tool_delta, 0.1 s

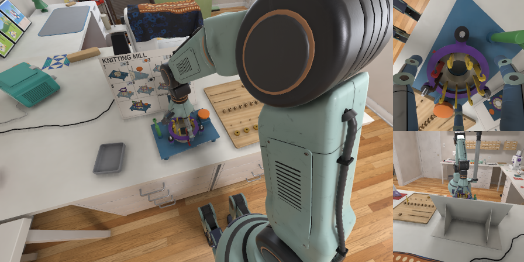R -59 526 388, 0 100 -1, -47 1 88, 142, tips 0 -82 146, 71 41 146, -71 41 147. Camera 642, 0 83 55, 100 0 0

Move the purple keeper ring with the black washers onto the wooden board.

R500500514500500500500t500501500i500500500m500500500
